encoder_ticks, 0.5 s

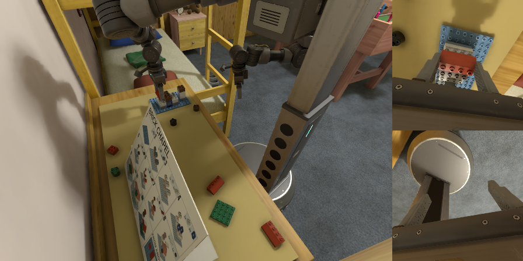R joints -2 -4 -53 97 -9 -110 20, 231 16 21, -11 -14 -98, 67 -74 3, 110. L joints 67 60 -102 104 -61 -18 27, 402 418 95, 0 0 -100, 97 -23 0, 62. Torso joints 856. Base. Camera -339 788 665, 54 -43 -72, -64 -77 -1
2029,2004,1443,3154,1943,797,2278,110,2813,2730,889,3231,1350,1842,2355,62,856,0,0,2048

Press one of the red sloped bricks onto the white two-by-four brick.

2029,2004,1443,3154,1943,797,2278,110,2787,2716,886,3202,1379,1835,2336,53,856,0,0,2048
